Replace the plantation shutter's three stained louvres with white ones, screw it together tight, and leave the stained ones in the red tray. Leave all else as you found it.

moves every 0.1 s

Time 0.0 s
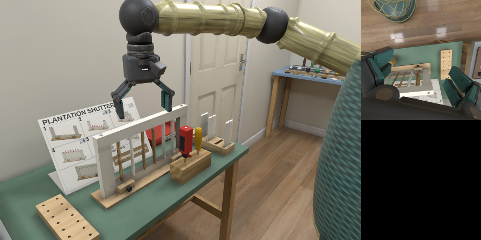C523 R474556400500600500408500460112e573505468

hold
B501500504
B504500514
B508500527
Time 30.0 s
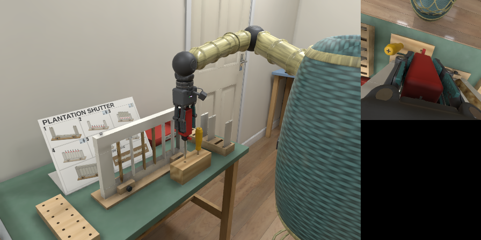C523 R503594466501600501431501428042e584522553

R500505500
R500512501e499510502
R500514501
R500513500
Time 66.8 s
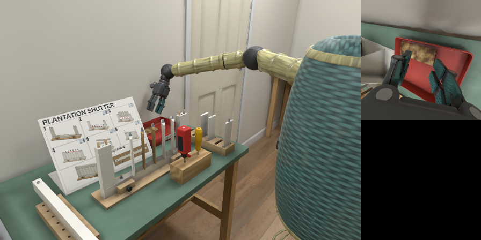C523 R462619583465589469570546554050e590546558

R503457495500517493500e513473501
R504459494500516493500e509473500
R508463493500516494500e513472500
R512468491500517494496
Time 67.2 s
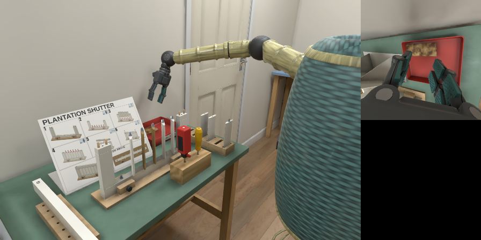C523 R465602581467592478585539534047e596533558

R517474488500517493500
R521481486500516493500
R526489484500516493500
R531494482500516493496
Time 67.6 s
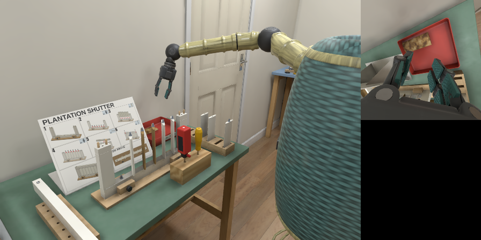C523 R475595574471595486595530511043e606524558

R535499480500517493500
R537502479500517494500
R538503479500516493500
R538504478500516493495
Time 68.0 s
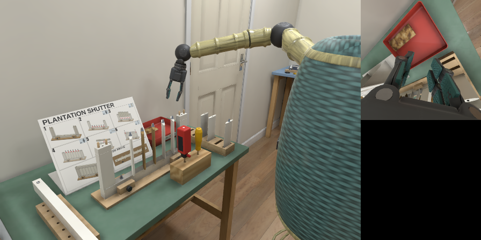C523 R491596565477597493597522486038e620518558

R537504478500516493500e527497500
R538504478500517493500
R539504479500517493500
R538504478499516493496
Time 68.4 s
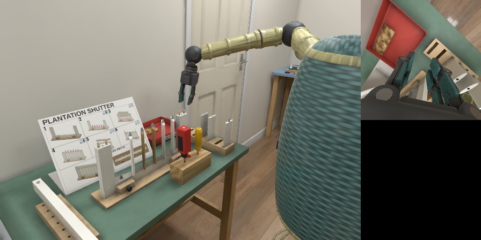C523 R508598555485599498591513462034e633517558

R537504478499516492500
R538504478500517492500
R538504478500516493500
R535503480500515493497e521507499
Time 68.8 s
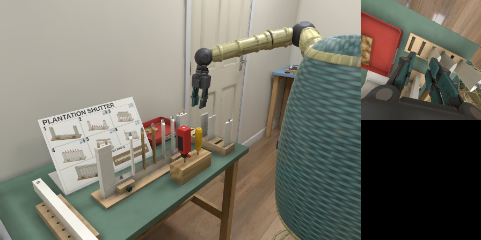C523 R524600546494600500580505440030e643518557

R527502485500512494500
R518502489499508496500
R509501494499504498500
hold
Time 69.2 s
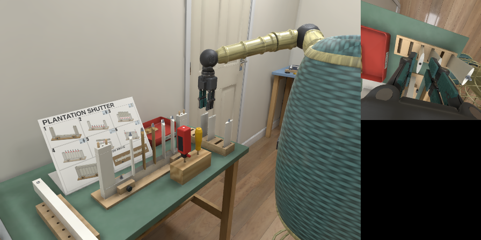C523 R531601542498600500573502432030e649520556

R500500499500500499500
hold
R499501499
R499508498500500499500
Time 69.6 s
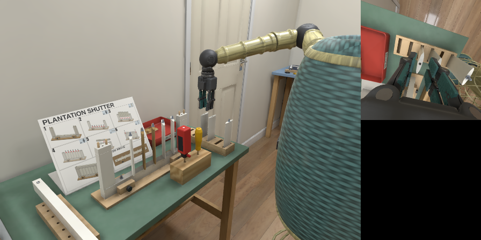C523 R531602542499600500573501432030e648520557

R498516497501500499500
R498521498501500499500
R499520499
R500517500
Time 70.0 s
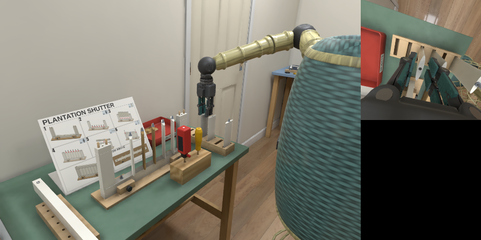C523 R530610541500600501573500432030e645520557

R500515499
R500509499
hold
hold
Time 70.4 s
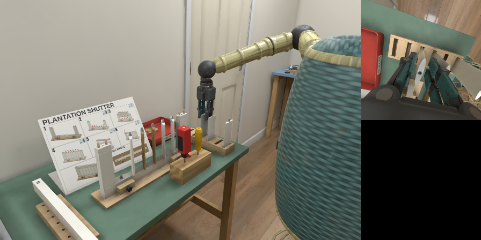C523 R531614541500600501573500432030e644521558

R500499499500500500470
hold
hold
hold
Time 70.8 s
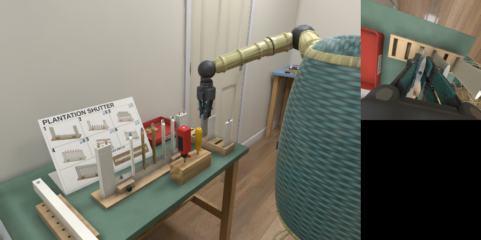C523 R531614541500600501573500432011e644521558

hold
hold
R500494500
R500488500
R500486499
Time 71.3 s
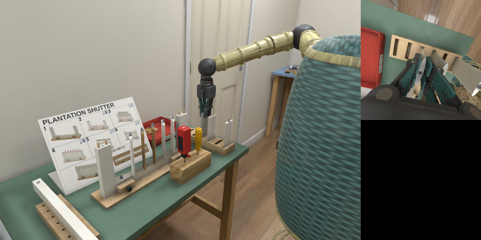C523 R531610541500600501573501432011e645521557

R500486499
R499486499
R499486499
R500484499
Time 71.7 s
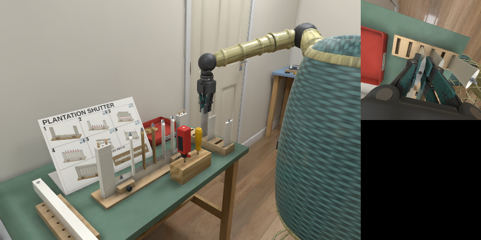C523 R531605541500600501573500432011e646519557

R500480499
R499468499
R499456500
R500449499e506489496
